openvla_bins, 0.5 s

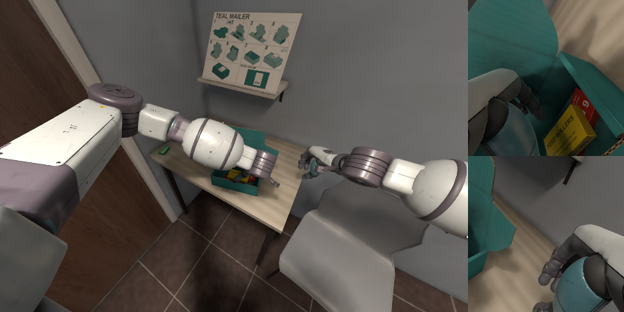R 288 59 637, -13 58 81, 7 -81 59, 26, tips 21 35 153, 30 81 155, 6 81 154. L 27 73 752, -51 50 70, -29 67 -68, 47, tips 21 -12 153, 21 -104 155, 9 -55 93. Base. Head 18 44. Camera 1424, 0 -72 -69

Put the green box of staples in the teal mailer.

128 128 128 128 128 128 54 128 128 128 128 128 128 128 128 128 76 134 77 127 138 139 129 128 131 128 128 124 128 128 128 128 128 128 128 128 128
